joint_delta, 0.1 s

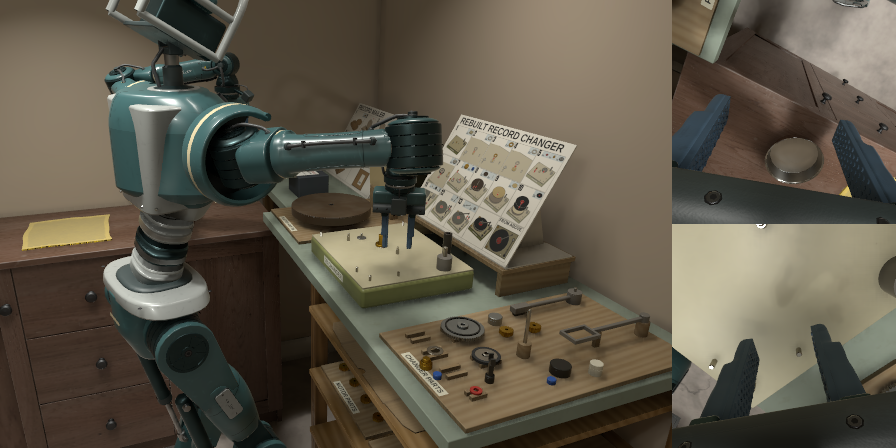R joints 109 60 -118 116 -86 76 8, 405 -266 119, 0 0 -100, 71 -70 0, 42. L joints 146 81 -125 129 -71 101 -43, 309 330 252, 0 0 -100, -100 1 0, 80. Torso joints 446. Base. Camera -397 -1093 583, 57 75 -35, 80 -60 1

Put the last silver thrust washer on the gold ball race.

R515616490537475532369500
